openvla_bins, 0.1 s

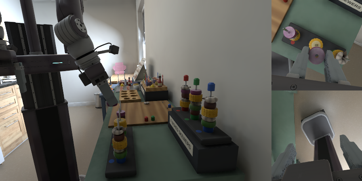R -420 0 463, 4 97 23, -94 12 -32, 94. L -79 29 469, 42 84 34, 34 20 -92, 34. Base. Camera 317, -4 -97 -23

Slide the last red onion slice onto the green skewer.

128 128 128 128 128 128 255 132 128 129 128 128 128 82 128 128 128
